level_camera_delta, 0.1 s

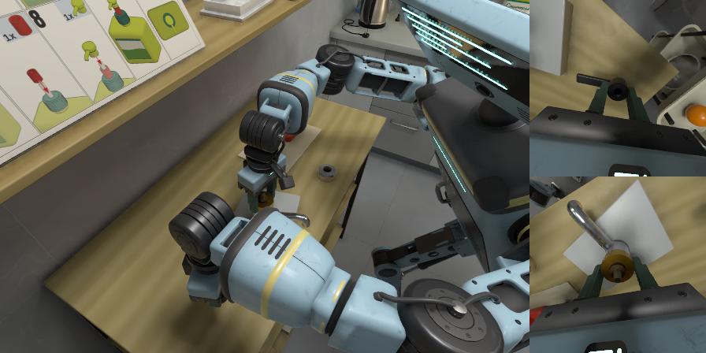R -5 582 493, 0 100 0, -66 0 -75, 52. L -87 568 260, 0 100 0, -14 0 -99, 33. Base. Camera 698, 0 71 70, 100 0 0

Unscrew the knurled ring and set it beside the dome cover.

R500499500500452500490 L500500500500500500467 B500500500
